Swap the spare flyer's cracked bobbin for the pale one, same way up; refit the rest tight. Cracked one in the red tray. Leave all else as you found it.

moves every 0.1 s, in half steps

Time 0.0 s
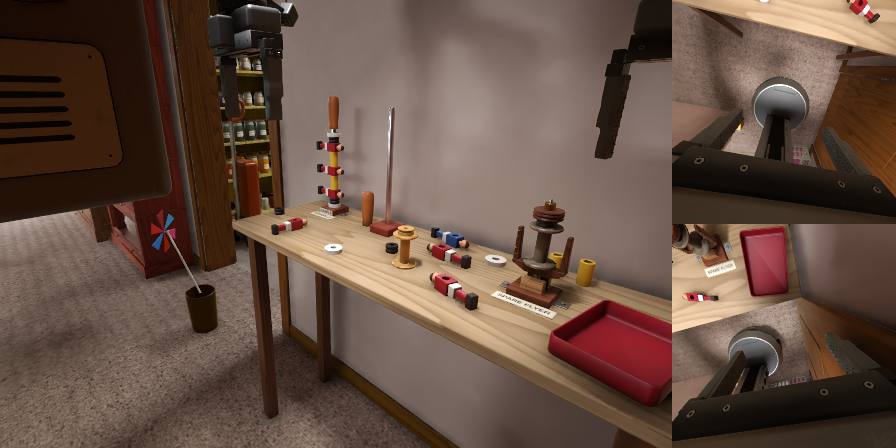C519 R574515323500600500565500424110e521412339 L470507381500600500565500424110e438403425

hold
B500500503
B500500512
B500500526
R499498504 B500500539
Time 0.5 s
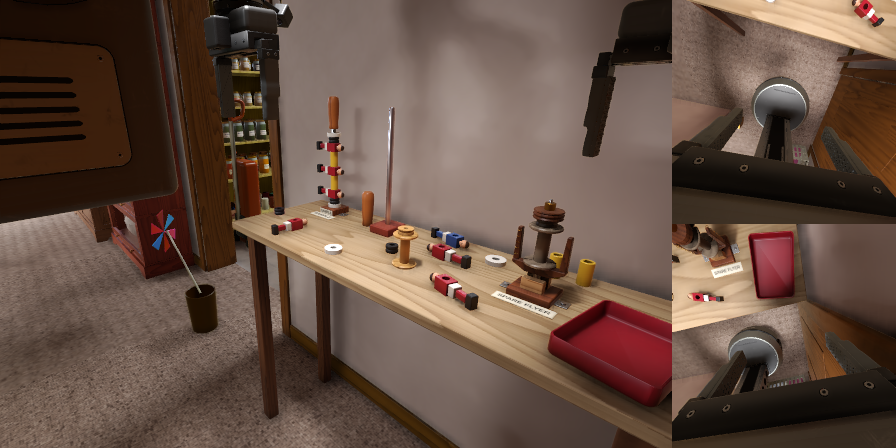C519 R574515330500600500568500427110e521412343 L467507383500600500568500427110e434403426

R498498506 L497500503 B500500551
B500500560
R497500503 B500500567
B500500574
L497500501 B500500578
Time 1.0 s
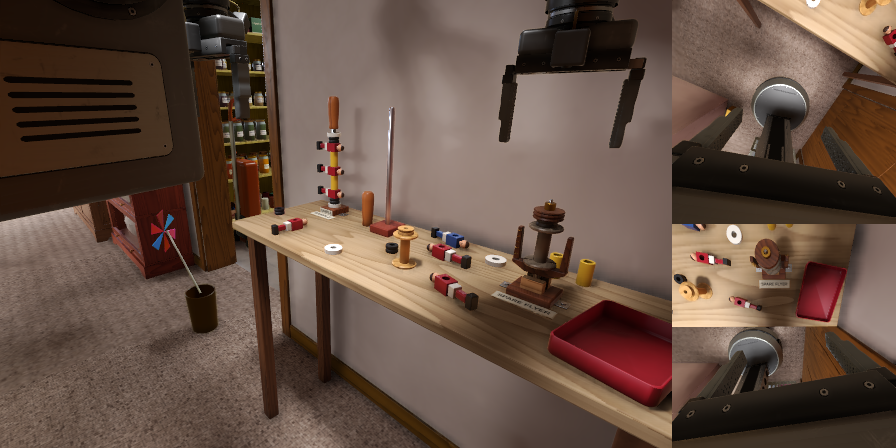C519 R568515367500600500584500445110e514412365 L451507394500600500583500445110e412403427

B500500581
R499498502 B500500581
B500500579
B500500574
B500500567
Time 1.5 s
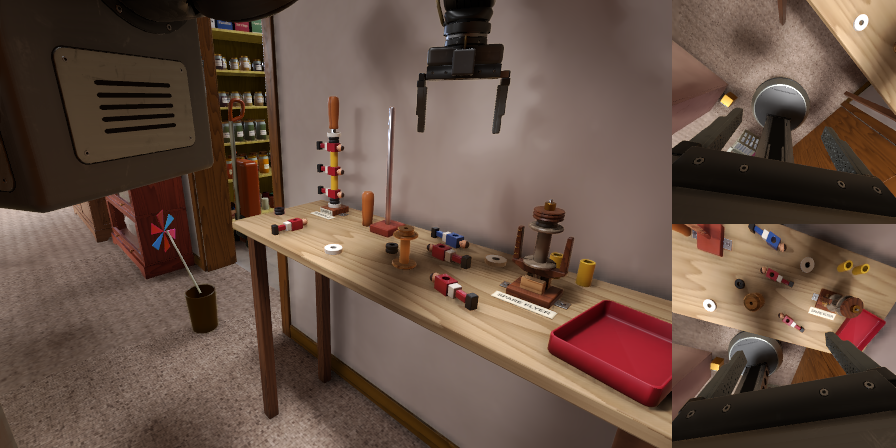C519 R549515408500600500596500471110e498412391 L430507401500600500596500470110e382403422

R501500496 B500500558
B500500548
L503500499 B500500536
B500500525
R503500497 B500500512
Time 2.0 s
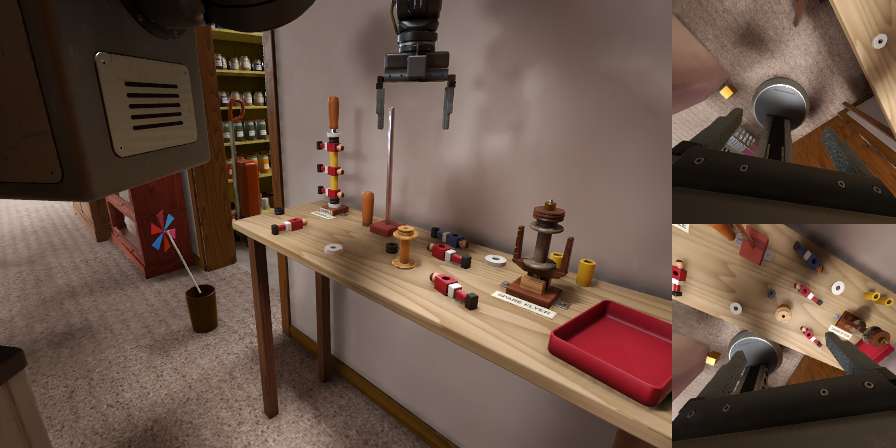C519 R536515426500600500599500484110e486412403 L419507402500600500599500484110e367403415

L503498499
hold
hold
R500500500 L500500500
hold
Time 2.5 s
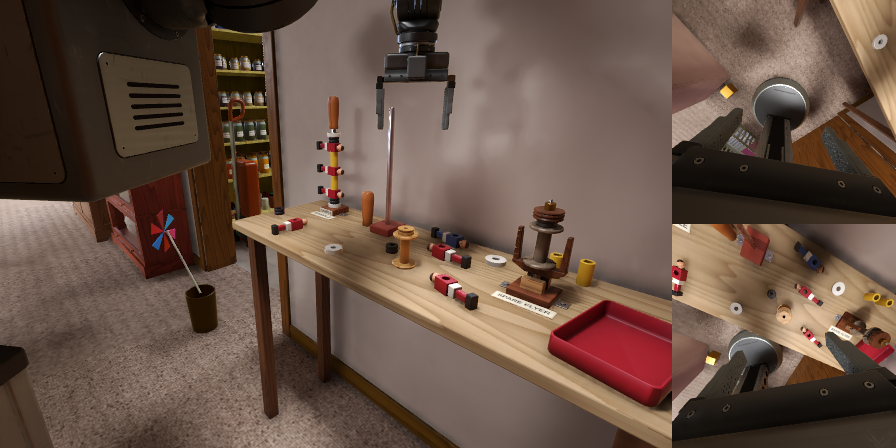C519 R536515426500600500599500484110e485412404 L419507402500600500599500484110e366403415

hold
hold
R520498486500500500460
R542500470500502500460
R570506452500504500460
R589514440500504500500
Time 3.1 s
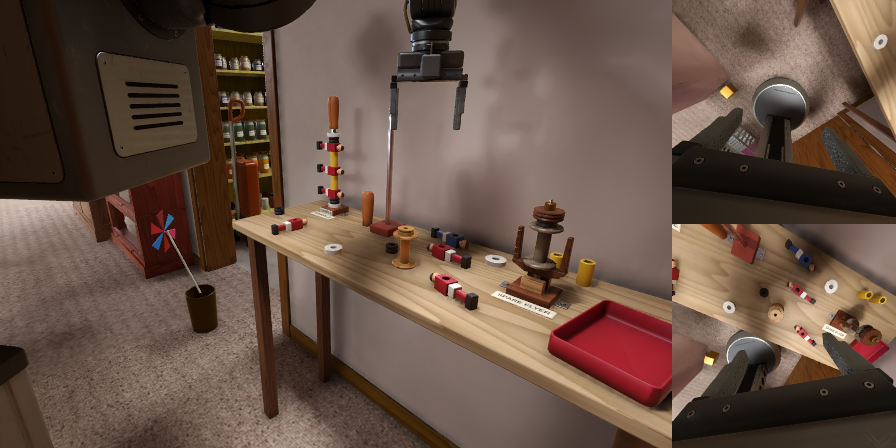C519 R543515421500600500599500483096e491412403 L419507402500600500599500484110e366403415

R600520433500506500460
R600522433500506500460
R597524435500504500466
R597528435501504498500
R595532436501504498500
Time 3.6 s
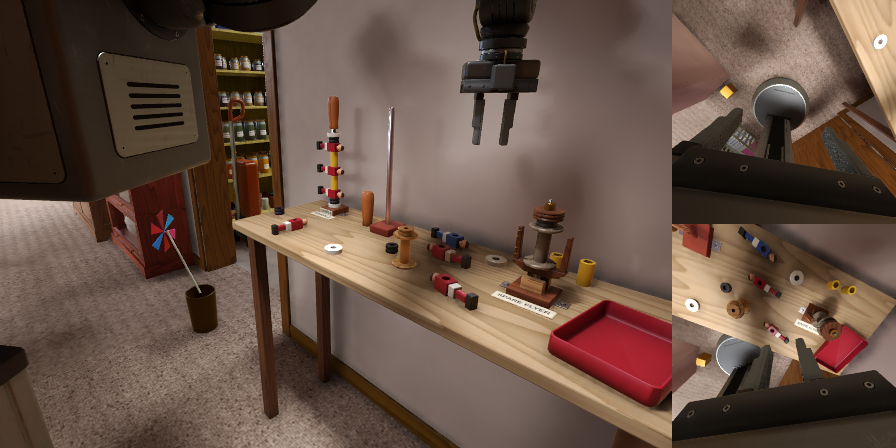C519 R568521405499600500598501479033e514416401 L419507402500600500599500484110e366403415

R594536438501506498500
R584542443
R570546452498504499500
R542544472
R517536489
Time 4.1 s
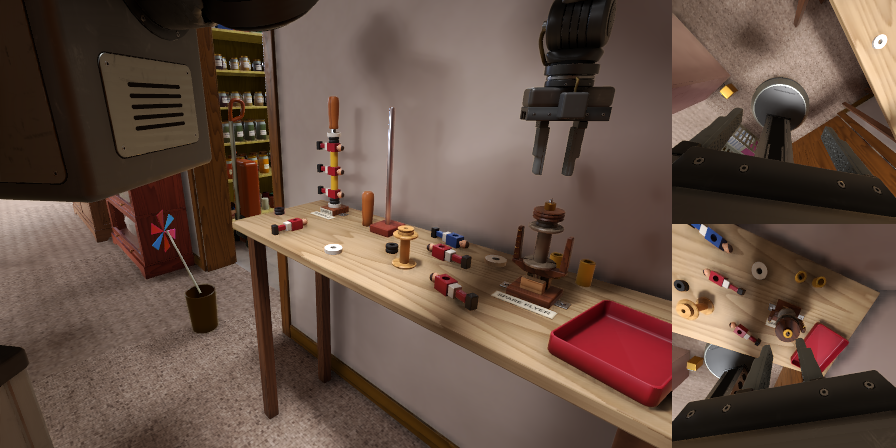C519 R587531392500600500597500476033e534426396 L419507402500600500599500484110e366403415

R501522498
hold
hold
hold
hold
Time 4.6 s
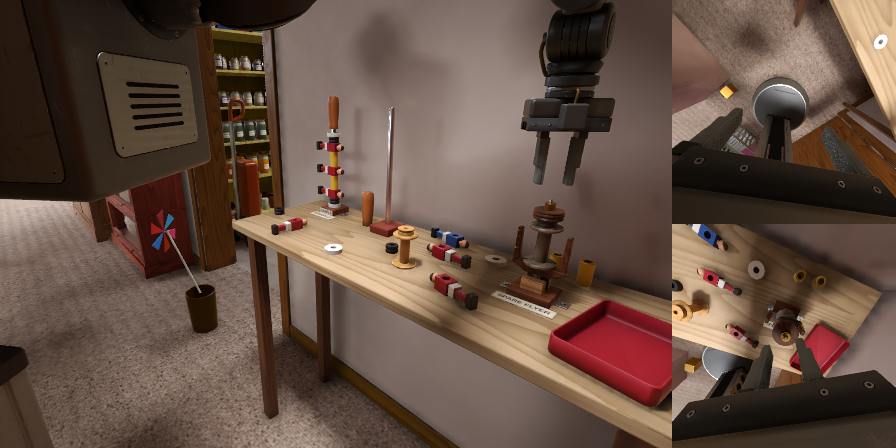C519 R588534391500600500597500476033e535428396 L419507402500600500599500484110e366403415

R503518499
R505534498
R505542498
R503536499
R501522498
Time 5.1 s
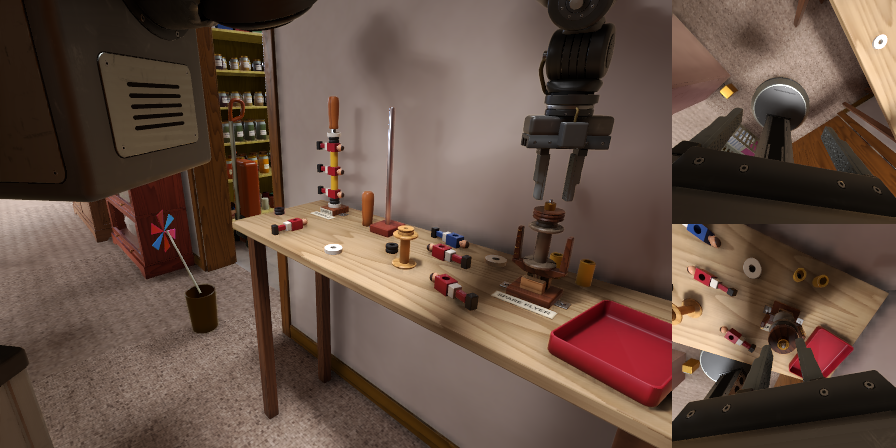C519 R589541391500600500597500476033e538433397 L419507402500600500599500484110e366403415

hold
R498500499
hold
hold
R500502500
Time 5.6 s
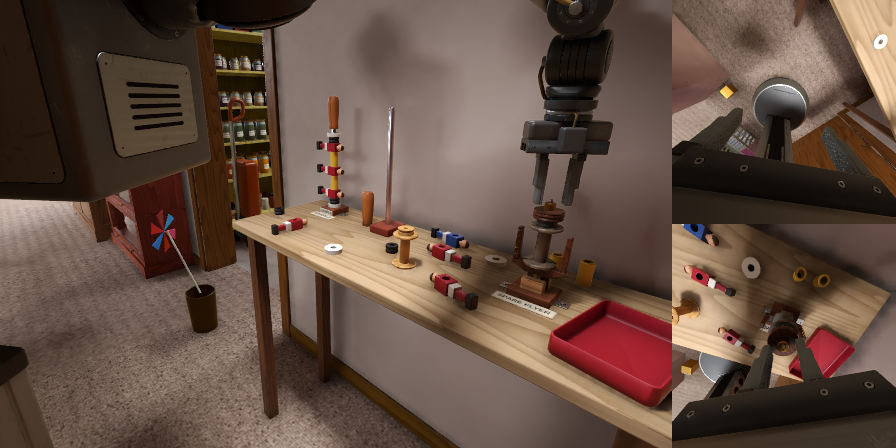C519 R588542391500600500597500476033e538434397 L419507402500600500599500484110e366403415

R497506501
R497508501
R500508500
R500506500
R500506500
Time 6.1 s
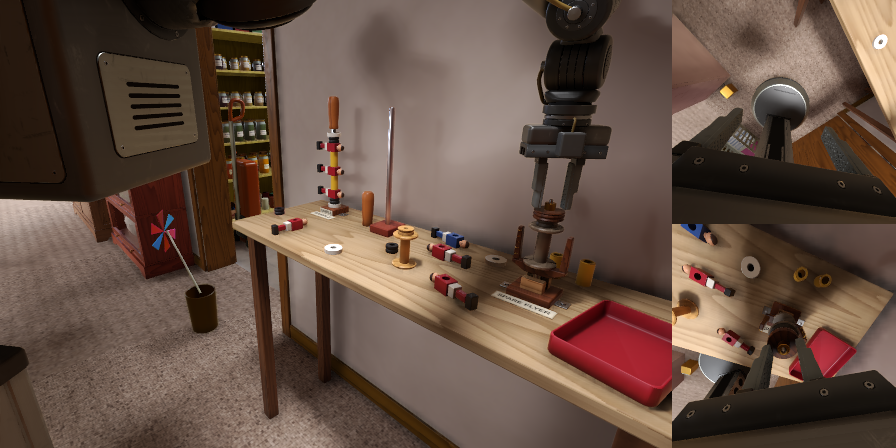C519 R588544391500600500597500476033e539435398 L419507402500600500599500484110e366403415

R500506500
R500506500
R500506500
R500500500
hold
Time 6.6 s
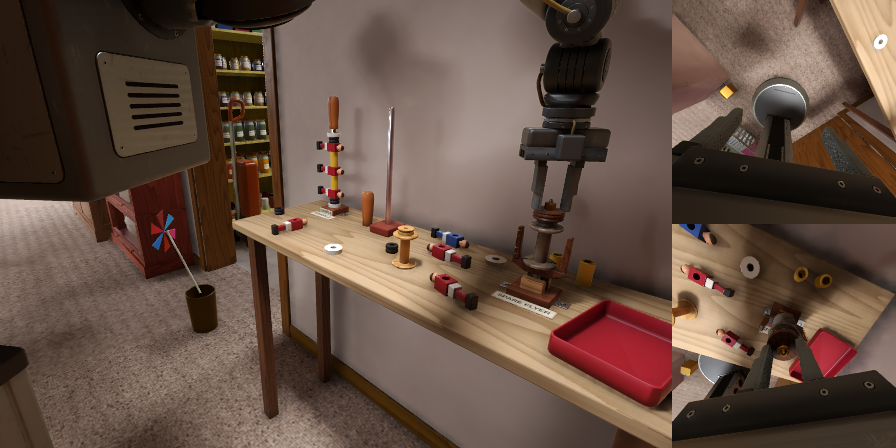C519 R588545391500600500597500476033e539436398 L419507402500600500599500484110e366403415

hold
hold
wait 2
R499498502500500500467
hold
R501498503
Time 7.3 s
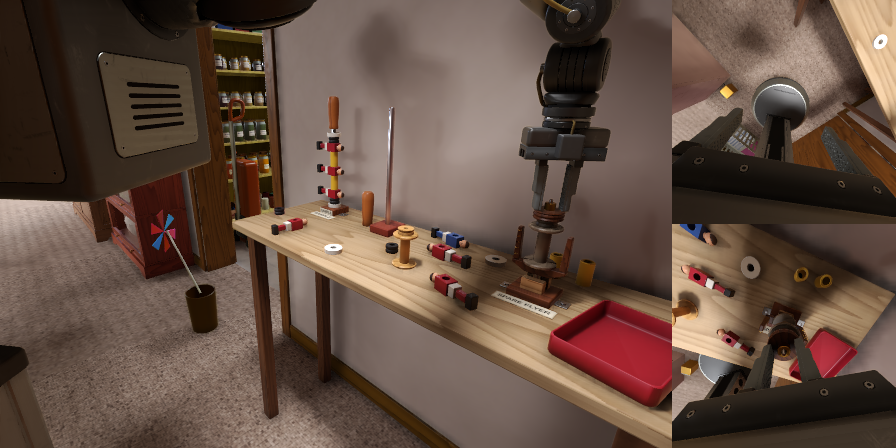C519 R588545391500600500597500476023e539436398 L419507402500600500599500484110e366403415

hold
hold
R500482500
R500466500
R500454500
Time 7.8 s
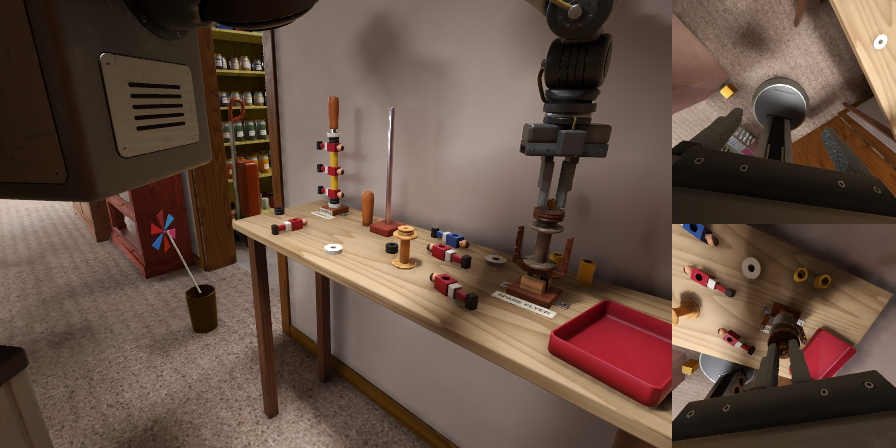C519 R588543392500600500597500476015e538434397 L419507402500600500599500484110e366403415

R497448503501496498500
R480442514501472498500
R460448528500442500500
R439474546499418502500
R427506557499408502500
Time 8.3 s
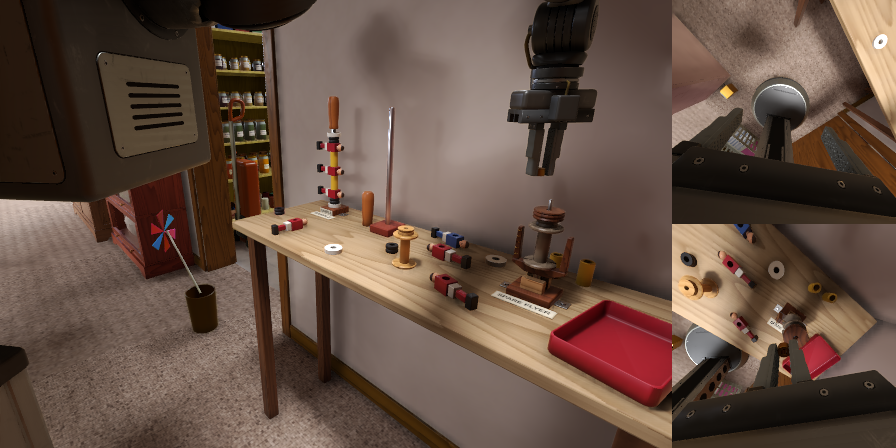C519 R582531397500600500599500510015e528427401 L419507402500600500599500484110e366403415

R426546553500404500500
R436574543500402500500
R448594526500402500500
R460602518500402500500
R468608508502402501500
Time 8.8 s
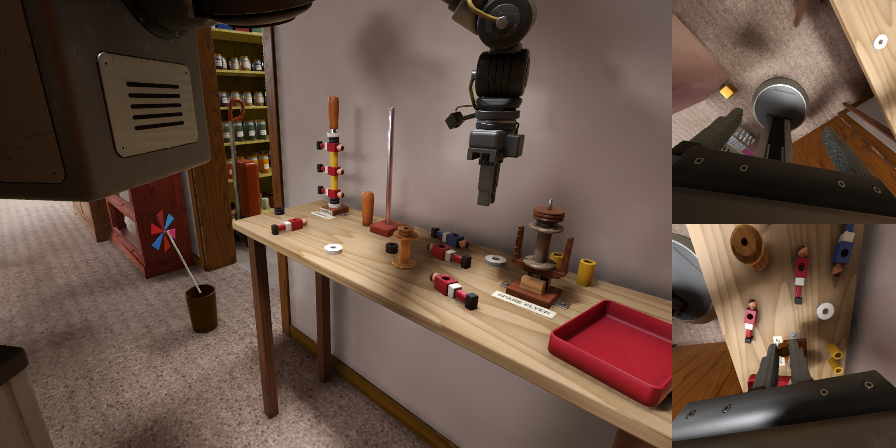C519 R566549406500600500558500581015e516444414 L419507402500600500599500484110e366403415

R475606504500404500500
R480608502500402500500
R485608501500402500500e495600515
R490600499502412501500
R495586496502424501500
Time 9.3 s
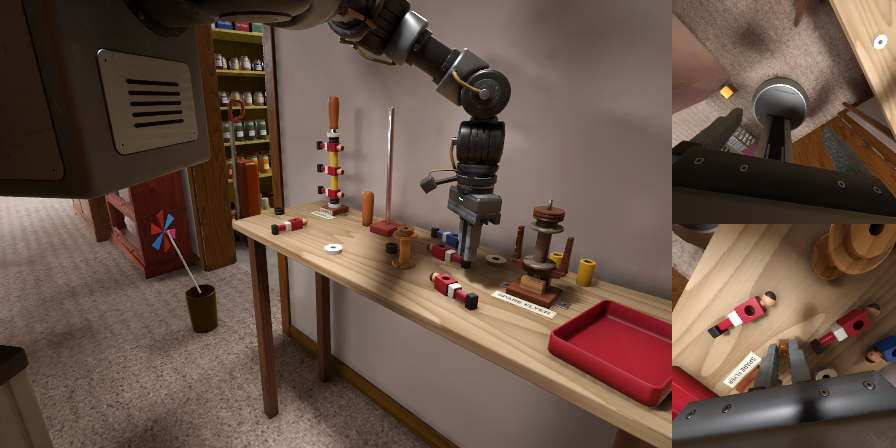C519 R562576407499600499479500598015e515469419 L419507402500600500599500484110e366402415

R499564497500452500500
R498542499501476498500
R499518502
R498506499500498500500
R500504500
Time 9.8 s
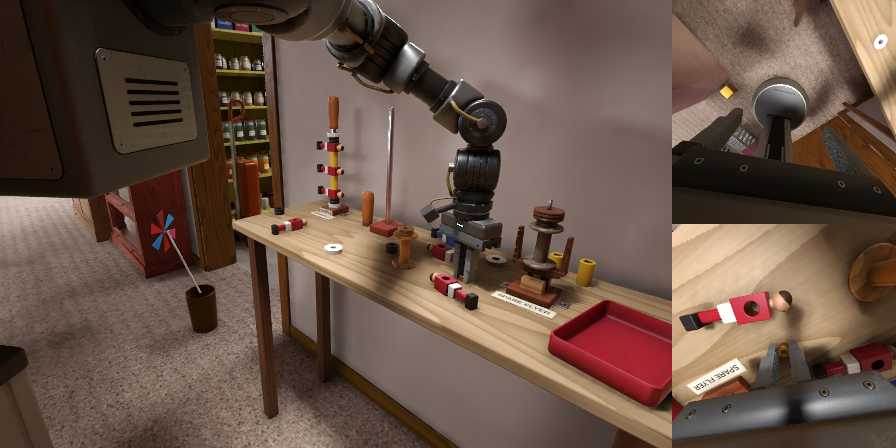C519 R561586406500600500457500590015e515479419 L419507402500600500599500484110e367402415

hold
hold
R502502501
R502502501500500500500
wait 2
R500502500500500500540
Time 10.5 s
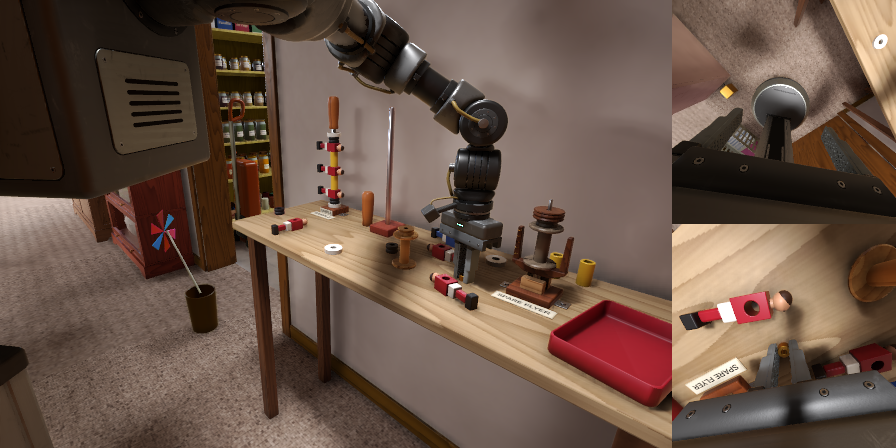C519 R562586407499600500457500590015e515479419 L419507402500600500599500484110e367402415

R500502500500500500540
R500502500500502500540
R503500497500502500531
hold
R500500500
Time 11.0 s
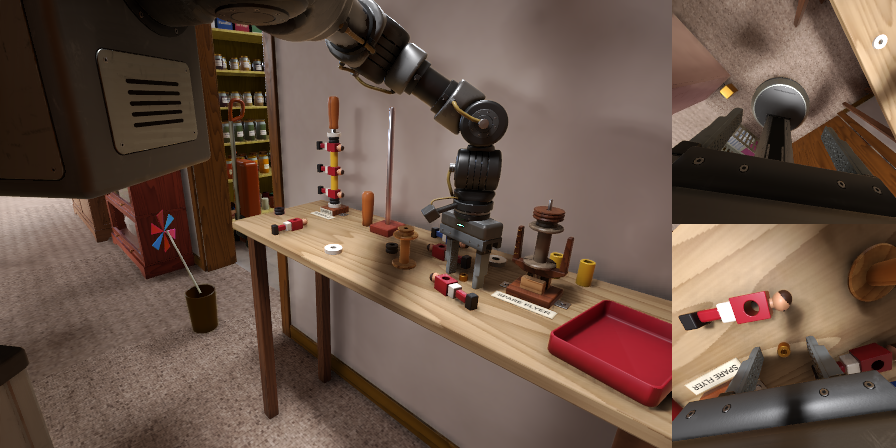C519 R562586407499600500457500590060e515479419 L419507402500600500599500484110e367402415

R500492500500504500500
R500470500500512500500
R501444498500530500500
R501418498500558500500
R501402498500580500500
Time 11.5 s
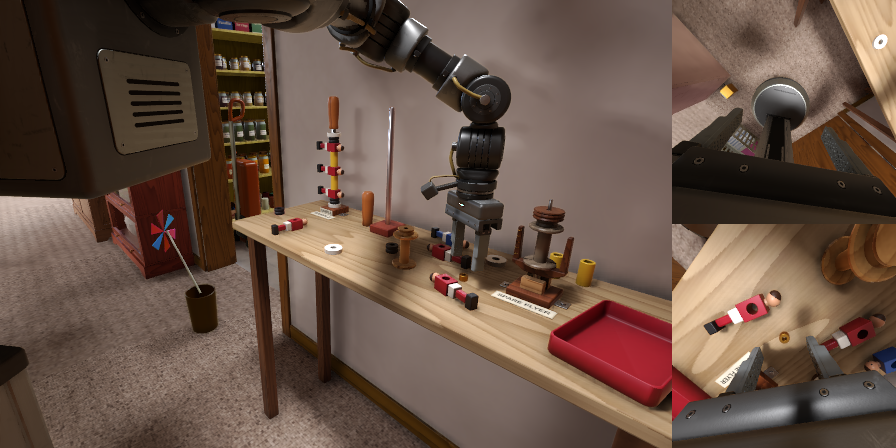C519 R562573406500600500484500599061e515470419 L419507402500600500599500484110e367402415

R505392498500592500500
R508394494500592500500
R513394492500594500500
R519396490499592502500
R524396487499594502500e511400463
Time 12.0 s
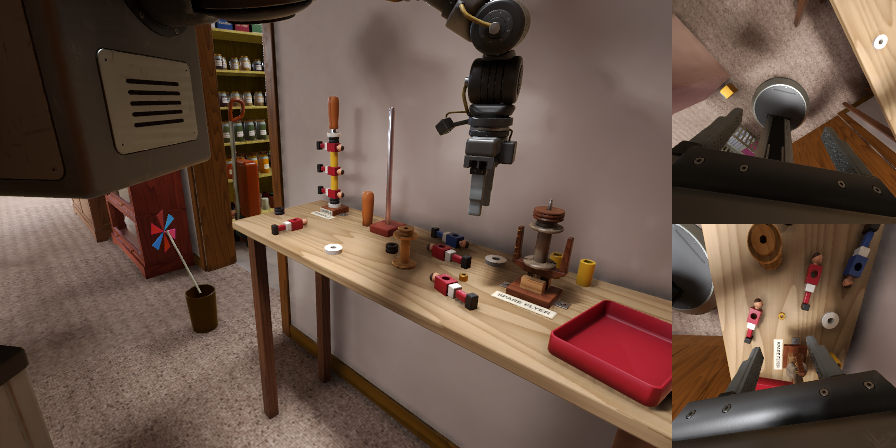C519 R565546405500600501561500580061e515444415 L419507402500600500599500484110e367402415

R533402480499594502500e517408457
R545410474500594500500e527420452
R561430466498594499500e544440448
R573464460499592502500e563466448
R582500455499592502500e579496449
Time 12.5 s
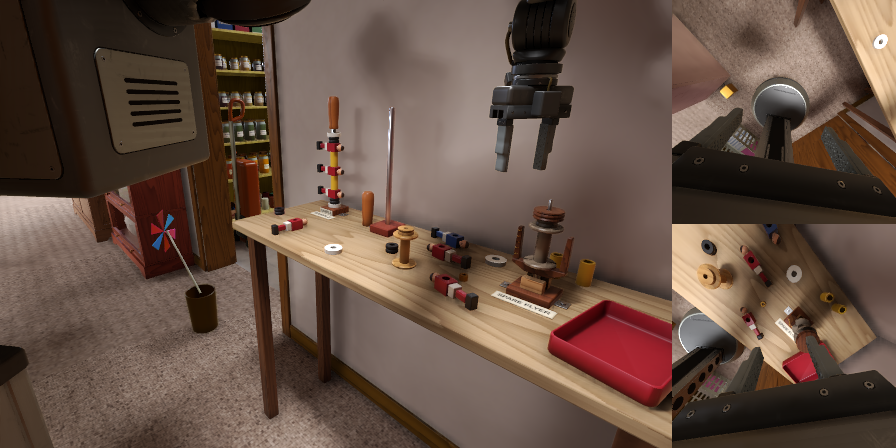C519 R579530397500600500599500510061e524426403 L419507402500600500599500484110e367402415

R574540458500590500500e580520460
R555564471500578500500
R527572484500548500500
R508566494499520497500
R500554500
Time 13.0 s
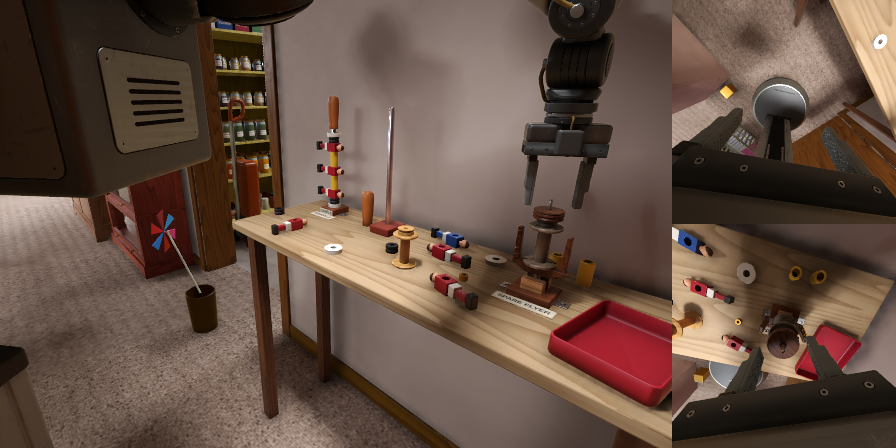C519 R589545392500600500594500465061e539435398 L419507402500600500599500484110e367402415

R497538501
R498520499
R500506500502500501500
hold
hold
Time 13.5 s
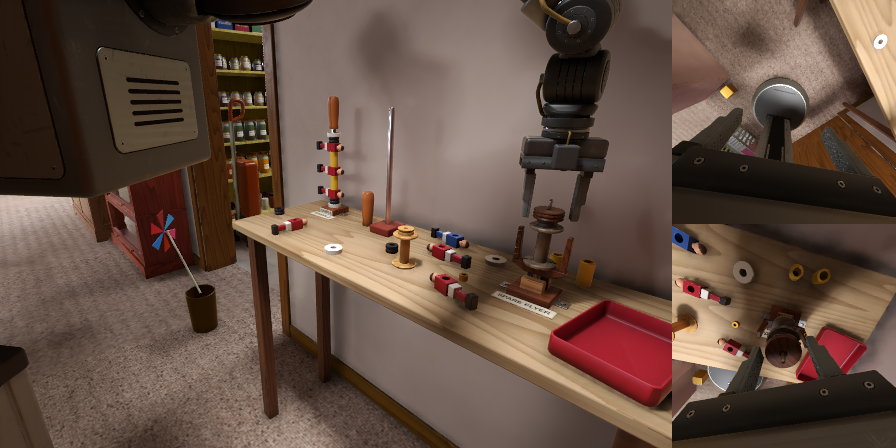C519 R588549391500600501594500465061e540438398 L419507402500600500599500484110e367402415

hold
hold
R500498500500500500460
R500498500500500500460
R500498500500500500460
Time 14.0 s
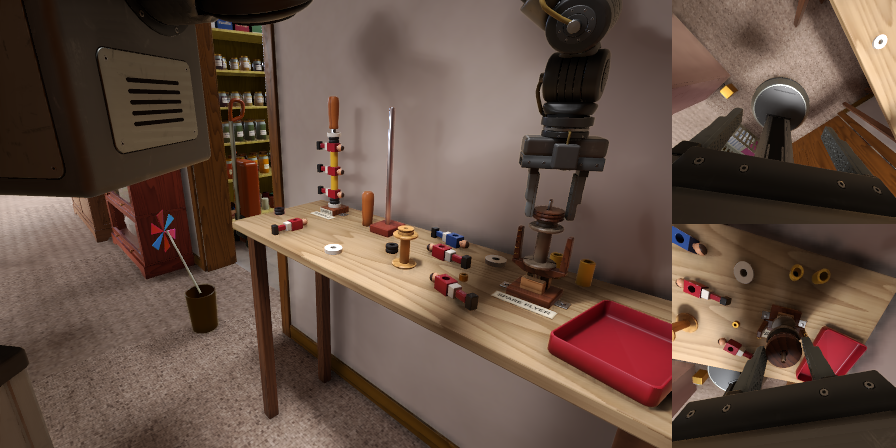C519 R588548392500600501594500465046e540438398 L419507402500600500599500484110e367402415

R500500500500500500460
R500500500500500500490
R500500500500500500490
R500500500500492500490
R500500500500474500500
R500500500500448500500
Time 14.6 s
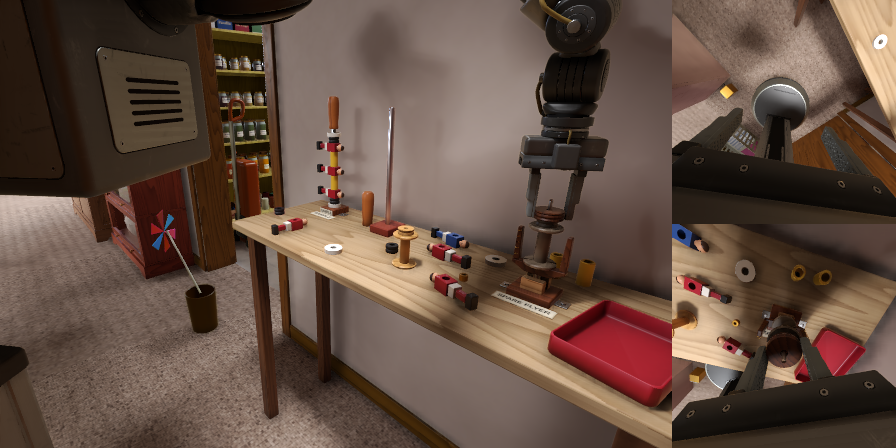C519 R588548392500600501596500471045e540439399 L419507402500600500599500484110e367402415

R500500500500418500500
R500500500500396500500
R500500500500386500500
R500500500500384500500
R500500500501386498500
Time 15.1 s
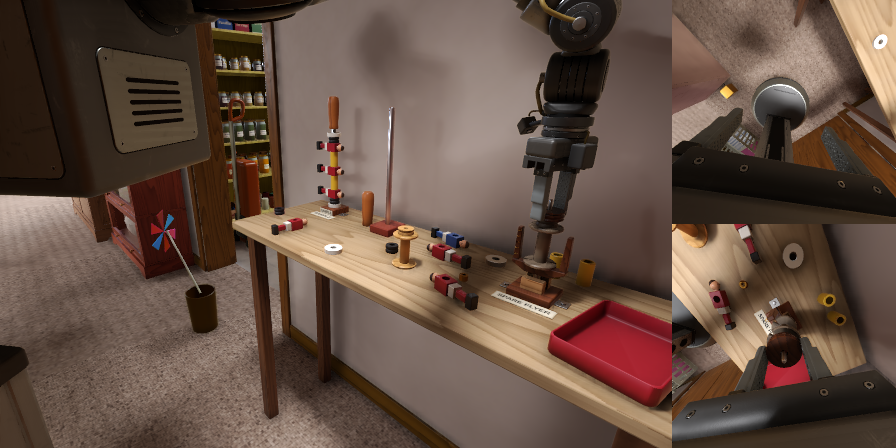C519 R588548392499600500585500553045e538445403 L419507402500600500599500484110e367402415

R500500500501384498500
R500500500500386500500
R500500500500386500500
R500500500501386498500
R500500500501386498500
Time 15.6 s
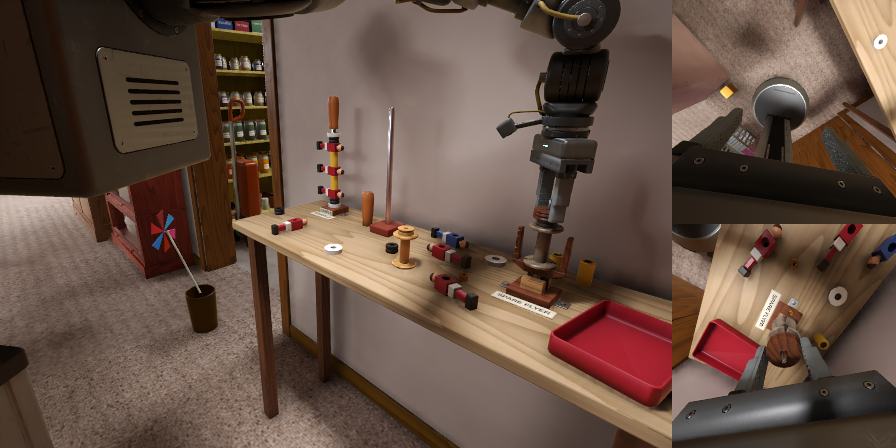C519 R588548392500600500501500600045e535453407 L419507402500600500599500484110e367402415

R500500500500386500500e495520507
R500500500500386500500e500502500
R500500500500386500500
R500500500500384500500e497496501
R500500500500384500500
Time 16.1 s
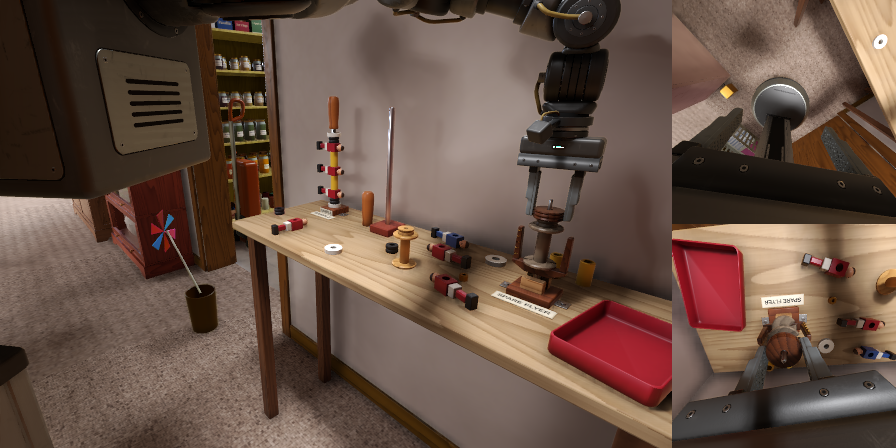C519 R588548391500600499417500555045e534455408 L419507402500600500599500484110e367402415

R499500502502386501500e501494498
R500500500500386500500e500500500
R499500502500386500500e501492498
R500500500500384500500
R499500502500384500500e500502500
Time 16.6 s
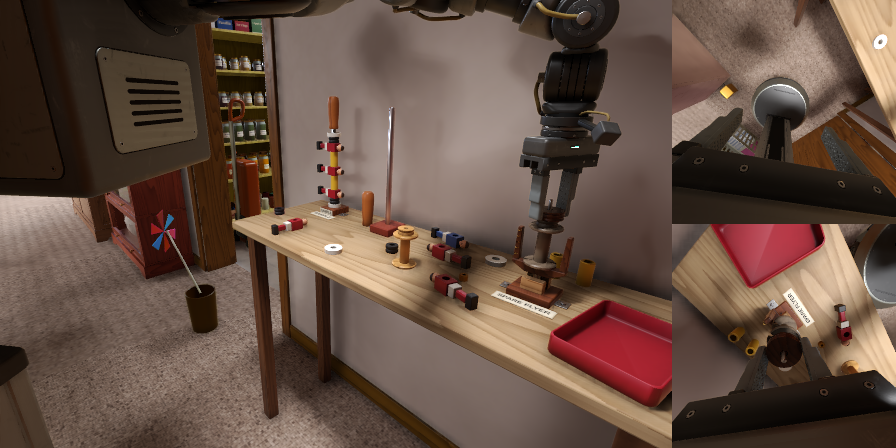C519 R588548391500600500408500460045e534455408 L419507402500600500599500484110e367402415

R499500502500384500500e503498497
R499500502500386500500e501492498
R500500500500386500500e500498500
R500498500500384500500e503504499
R500498500500384500500e500500500
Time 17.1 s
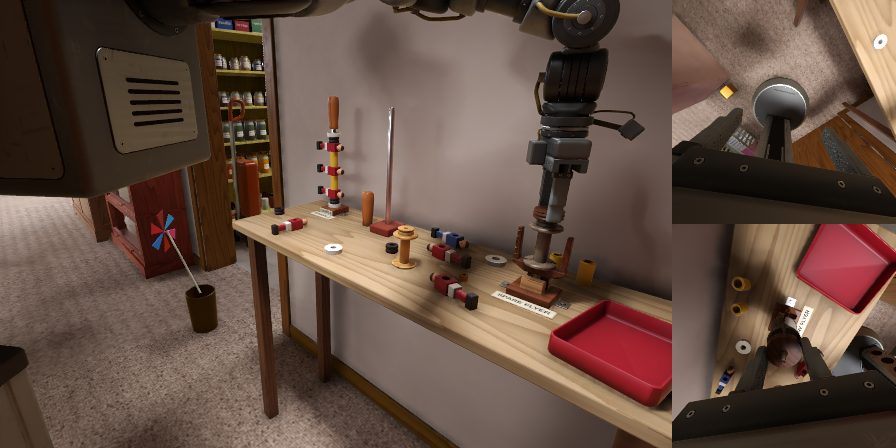C519 R588548392500600500484500401045e534455408 L419507402500600500599500484110e367402415

R499498502500386500500
R499498502500384500500e499508502
R500496500500400500500e503496497
R500496500500442500500
hold
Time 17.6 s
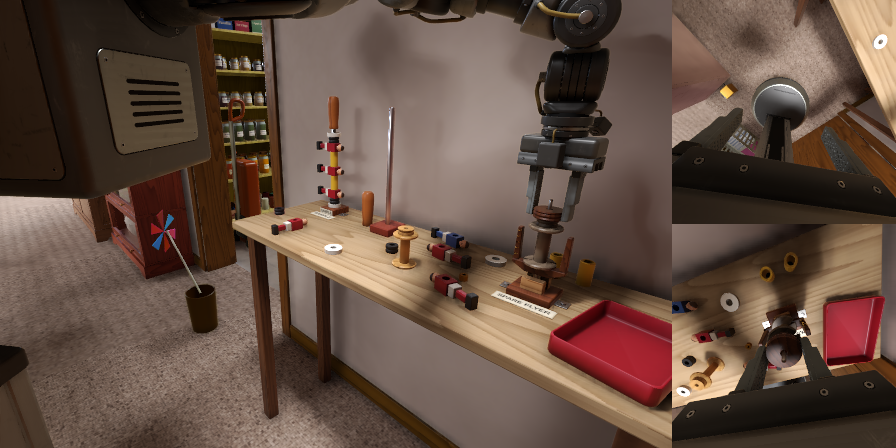C519 R588548392500600500563500422045e535455408 L419507402500600500599500484110e367402415

hold
R500500500
hold
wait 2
R500500500500500500511
hold
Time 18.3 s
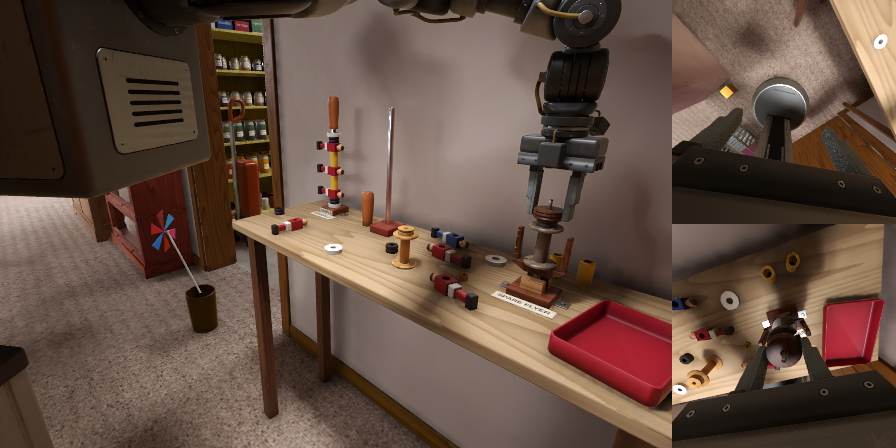C519 R588548392500600500563500423045e535455408 L419507402500600500599500484110e367402415

hold
hold
hold
R498498499500516500500
R498496499500542500500
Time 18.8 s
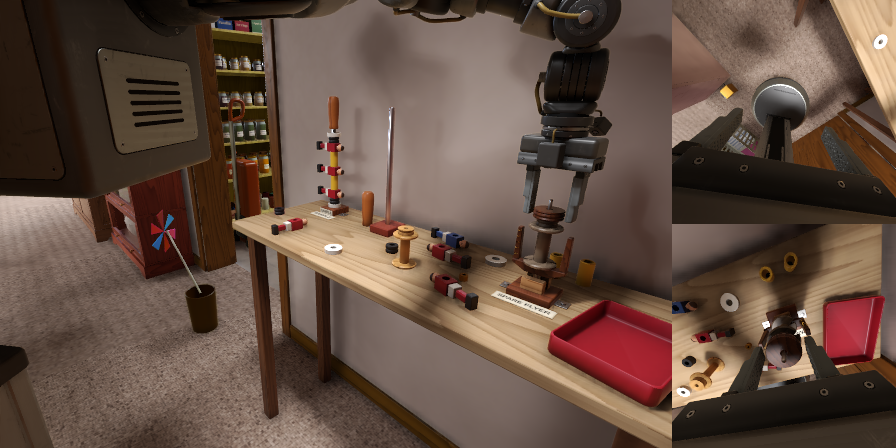C519 R588548392500600500558500418056e535455408 L419507402500600500599500484110e367402415

R500496500500574500500
R500498500500598500500
R498500499500612500500e507468487
R498500499500616500500
R500500500500616500500
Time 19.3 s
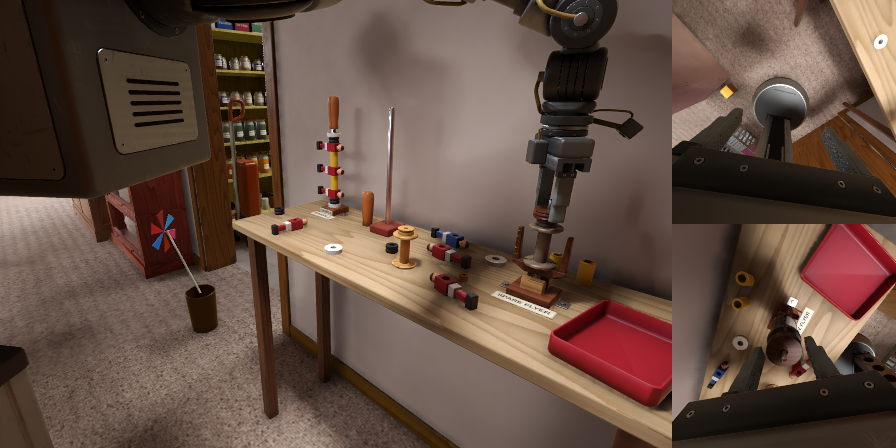C519 R588548392500600500473500404056e536449406 L419507402500600500599500484110e367402415

R501500498500618500500
R500500500500618500500e510468482
R500500500500618500500
R500498500500616500500
R498500499500618500500
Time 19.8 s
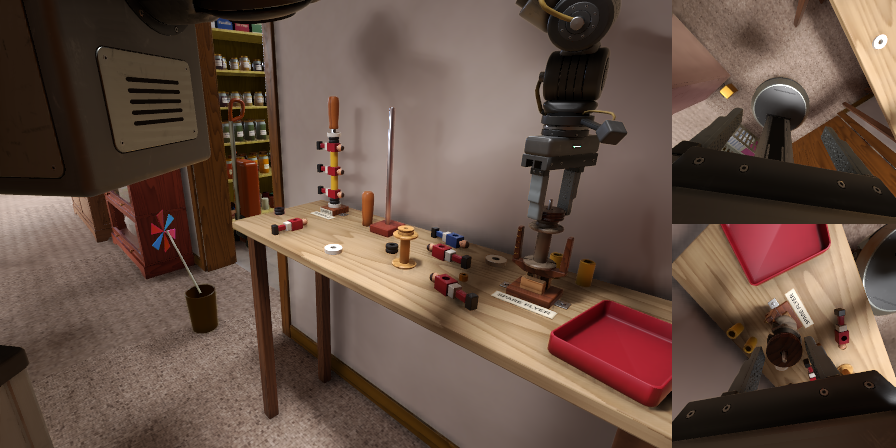C519 R588548391500600500404500472056e538442402 L419507402500600500599500484110e367402415

R498500499500616500500e512470477
R500500500500616500500
R500498500500618500500
R500498500500618500500
R500500500500618500500e514474471
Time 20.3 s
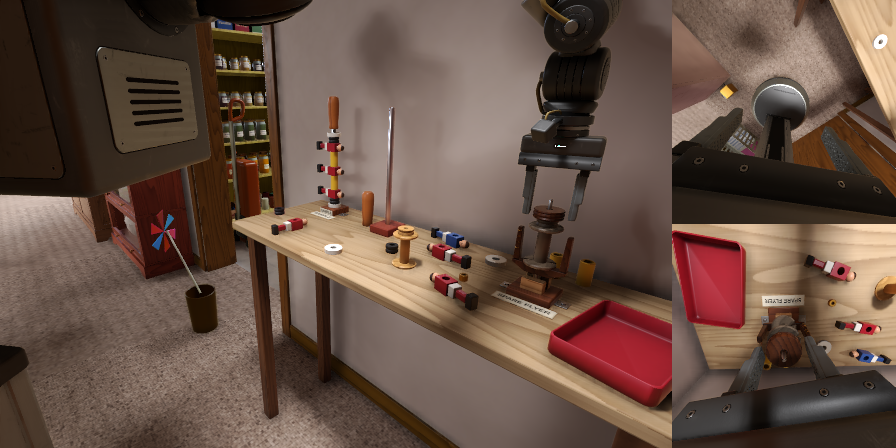C519 R588548391499600500426500567056e542436396 L419507402500600500599500484110e367402415

R500500500500616500500
R500500500500616500500
R498498499498616499500
R498500499498618499500
R500500500500616500500e510488482
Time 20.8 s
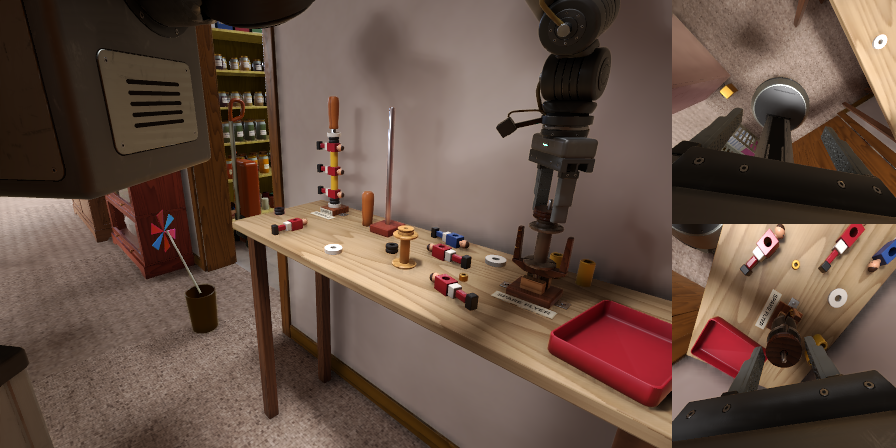C519 R588548391500600500518500598056e545430389 L419507402500600500599500484110e366402415

R500500500500616500500e505496491
R500500500500618500500e501498496
R500500500500618500500e499502502
R500498500500616500500
R500498500500616500500e500498500
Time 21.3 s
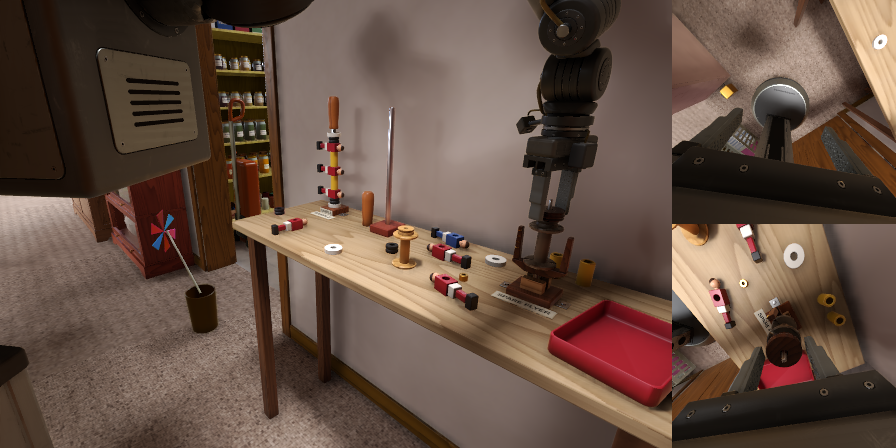C519 R588548392500600500593500537056e546430387 L419507402500600500599500484110e367402415

R500500500500616500500
R500500500500618500500
R499500502500616500500
R500500500500588500500
R500500500500546500500
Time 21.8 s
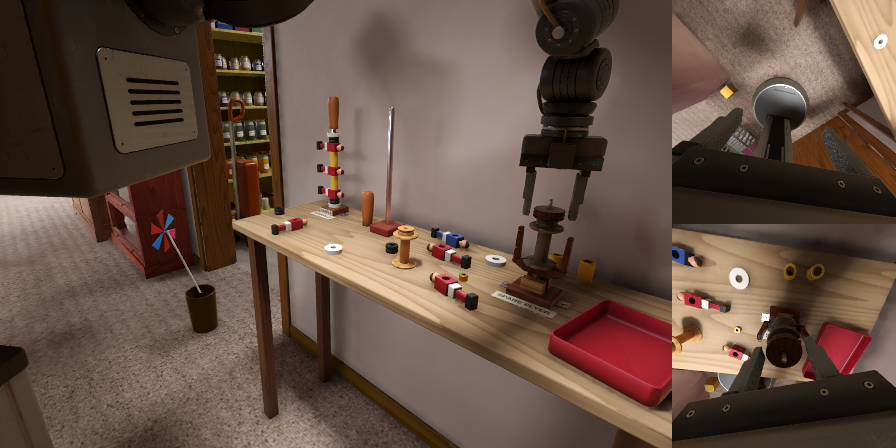C519 R588548392500600500587500451056e549428383 L419507402500600500599500484110e367402415

hold
hold
R498498499500498500460
R498498499500498500460
R500500500500500500460
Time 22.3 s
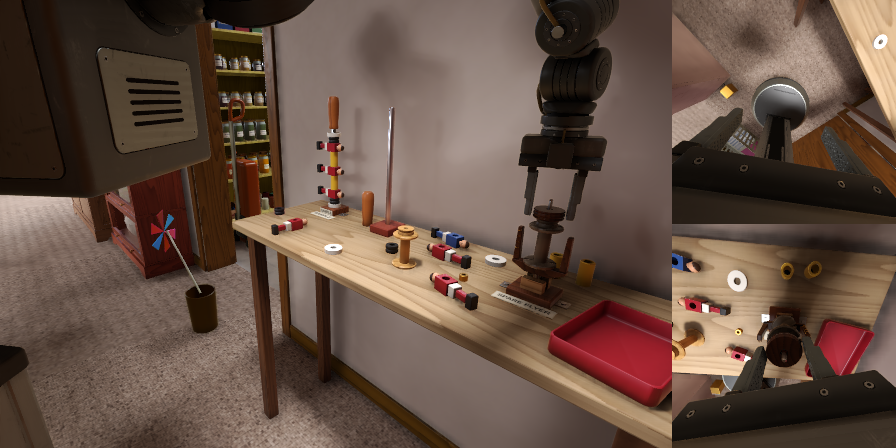C519 R588548392500600500586500449045e549427383 L419507402500600500599500484110e367402415

R500500500500500500460
R500500500500500500490
R500500500500488500490
R500500500500468500490
R500500500500438500500
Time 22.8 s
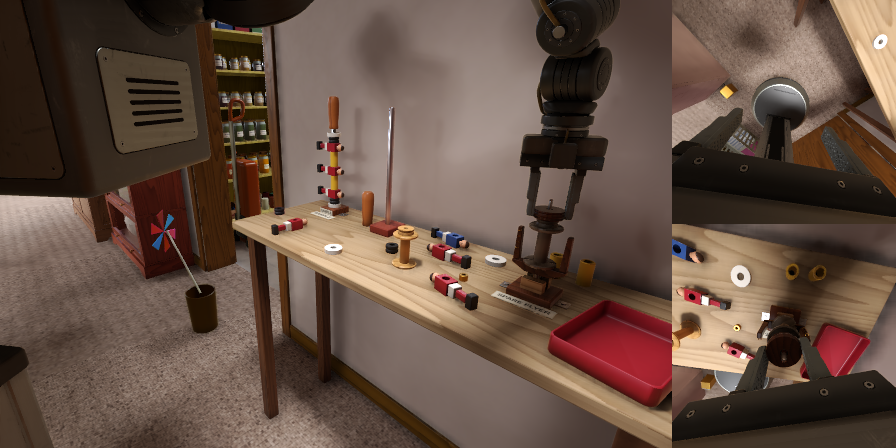C519 R588548392500600500593500462044e548428383 L419507402500600500599500484110e367402415

R500500500500408500500
R500500500500390500500
R500500500500384500500
R500500500500382500500
R500500500500382500500e484518526
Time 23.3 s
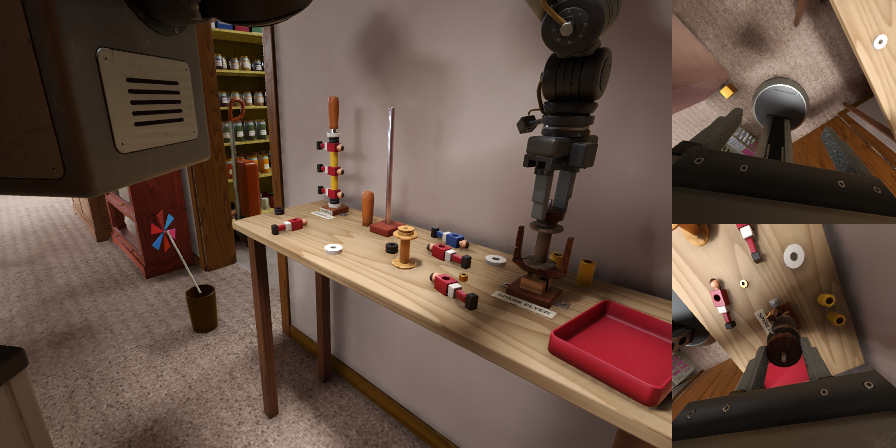C519 R588548392500600500584500554044e544432391 L419507402500600500599500484110e367402415

R500500500500382500500
R500500500500382500500
R500500500501382498500
R500500500501382498500
R500500500500382500500
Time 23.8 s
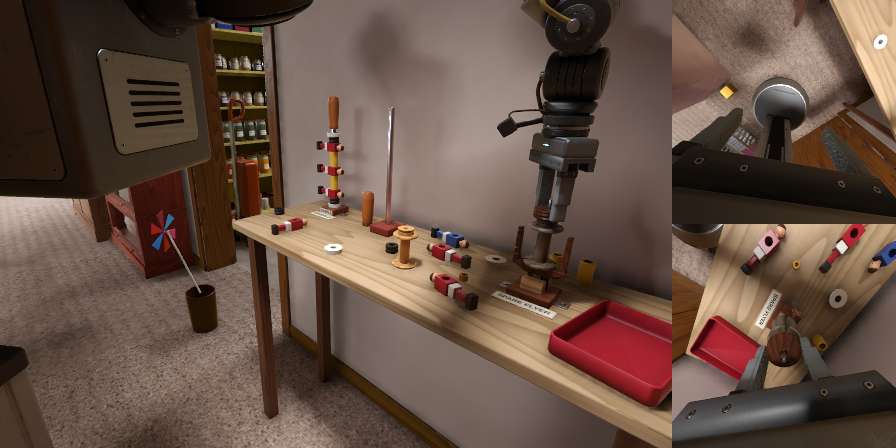C519 R588548392500600500497500600044e540438398 L419507402500600500599500484110e367402415

R500500500500382500500e488524521
R500500500500382500500
R500500500500382500500
R500500500500382500500
R500500500500380500500
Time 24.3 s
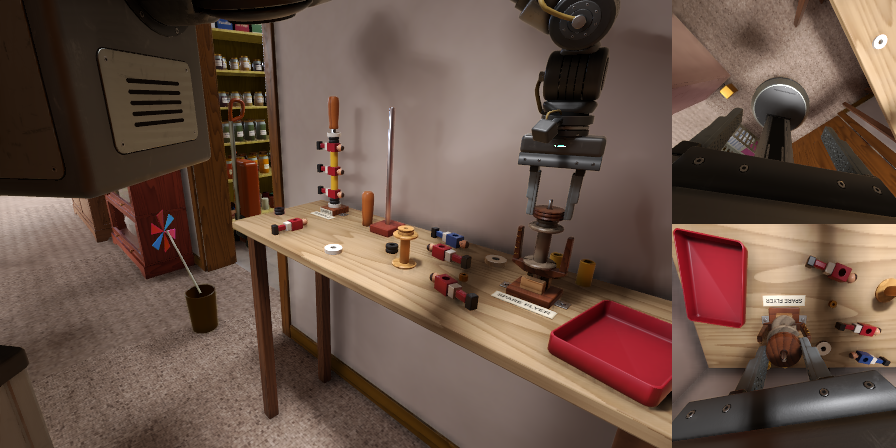C519 R588548392500600499413500549044e537445403 L419507402500600500599500484110e367402415

R500500500500382500500e493528514
R500500500500382500500
R500500500500382500500
R500500500500382500500
R500500500500382500500e494528511
